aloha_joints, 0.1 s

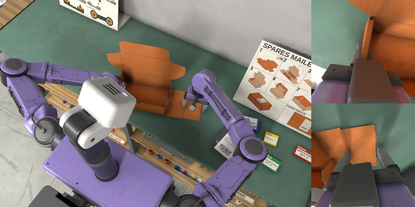R joints 81 22 89 78 -64 -96 68, 545 -46 17, -3 9 -100, 30 -95 -10, 80. L joints 111 74 48 133 -108 -80 109, 448 299 23, 43 16 -89, 30 -95 -2, 13. Torso joints 673. Base. Camera -56 -247 1131, 41 28 -87, 52 -85 -3
[1.929, 1.294, 0.845, 2.320, -1.879, -1.393, 1.907, 0.14, 1.416, 0.381, 1.545, 1.365, -1.110, -1.679, 1.185, 0.85, 0.673, 0.000, 0.000, 0.000]

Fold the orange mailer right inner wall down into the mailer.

[1.920, 1.262, 0.837, 2.312, -1.892, -1.432, 1.953, 0.06, 1.416, 0.362, 1.540, 1.357, -1.109, -1.671, 1.191, 0.85, 0.672, 0.000, 0.000, 0.000]
